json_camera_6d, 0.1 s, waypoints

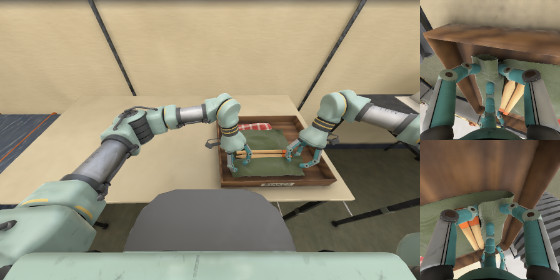R 349 81 569, -25 82 51, -48 35 -80, 38, tips 0 -24 147, 24 14 146, -24 14 146. L 111 95 565, 26 82 51, -48 -35 80, 37, tips 0 25 147, 24 -14 146, -23 -13 147. Base. Head 0 50. Camera 532, 0 -64 -77
{"right": {"position": [0.349, 0.081, 0.569], "rotation": [0.838, 0.450, -0.309, -0.482, 0.348, -0.804], "gripper": 0.038, "thumb": [0.000, -0.024, 0.147], "index": [0.024, 0.014, 0.146], "middle": [-0.024, 0.014, 0.146]}, "left": {"position": [0.111, 0.095, 0.565], "rotation": [-0.836, 0.460, -0.300, -0.481, -0.350, 0.804], "gripper": 0.037, "thumb": [0.000, 0.025, 0.147], "index": [0.024, -0.014, 0.146], "middle": [-0.023, -0.013, 0.147]}, "base": [0.000, 0.000, 0.000], "head": [-0.001, 0.871]}

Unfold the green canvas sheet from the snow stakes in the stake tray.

{"right": {"position": [0.350, 0.080, 0.569], "rotation": [0.842, 0.447, -0.303, -0.476, 0.352, -0.806], "gripper": 0.022, "thumb": [0.000, -0.014, 0.147], "index": [0.018, 0.010, 0.147], "middle": [-0.018, 0.011, 0.146]}, "left": {"position": [0.112, 0.095, 0.564], "rotation": [-0.836, 0.459, -0.300, -0.481, -0.350, 0.804], "gripper": 0.021, "thumb": [0.000, 0.016, 0.147], "index": [0.018, -0.010, 0.146], "middle": [-0.016, -0.009, 0.147]}, "base": [0.000, 0.000, 0.000], "head": [-0.010, 0.868]}
